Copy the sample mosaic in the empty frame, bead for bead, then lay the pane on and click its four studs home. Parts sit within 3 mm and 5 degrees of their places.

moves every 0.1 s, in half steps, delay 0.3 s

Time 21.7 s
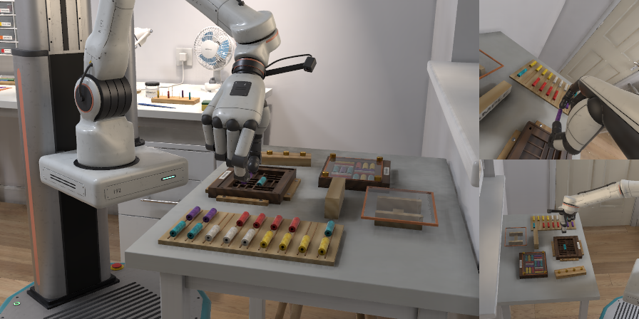C516 R506585505500600499473499404020t524537655i524595657m509563590r486558581l469559573e436480597

R536514584
R525526559
R513534533504498501500
R502524512
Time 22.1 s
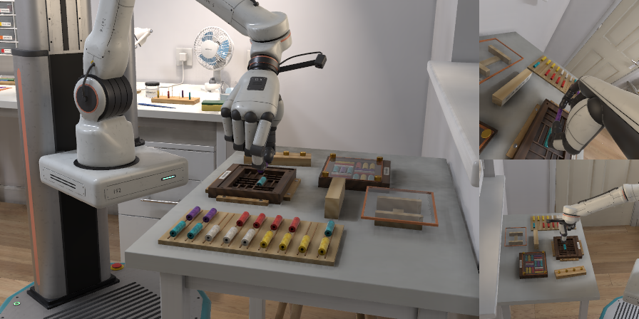C516 R514586525500600499473499404021t524537655i524595657m509564589r486560580l469559573e435479603

hold
R498498500
hold
R498500500
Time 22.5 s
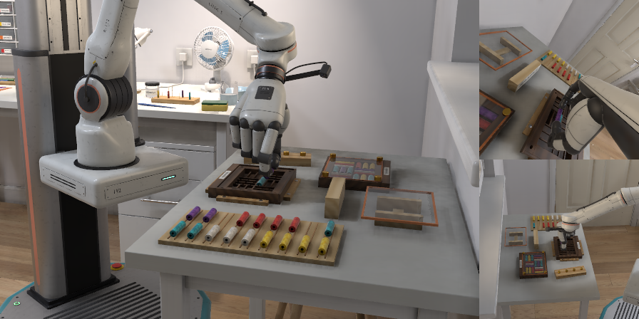C516 R517591531499600500474500403021t524537655i524595657m509564589r486560580l469559573e438479603

R498512500492500501500
R498522502486500502500
R499520504490498501500
R498510502496500501500
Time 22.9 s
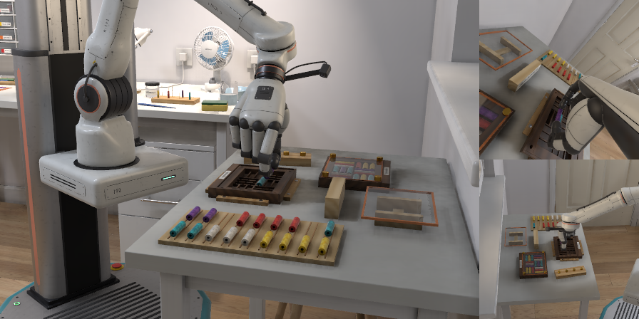C516 R517591531500600500474499403021t524537655i524595657m509564588r486560580l469559573e438479603

R498504502
R499500504
R498502502506500499500
R498504498510500497500
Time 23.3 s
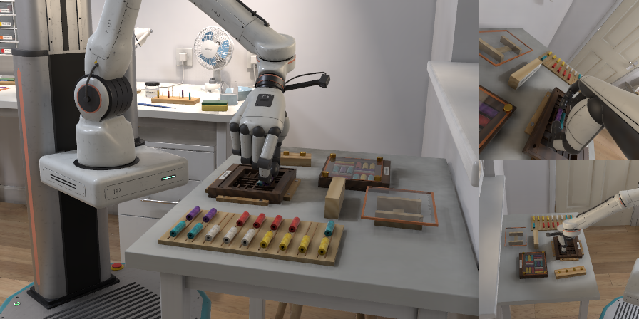C516 R517595531498600494474493404021t524537655i524595657m509564588r486560580l469559573e440480603

R498502498508500497500
hold
hold
hold
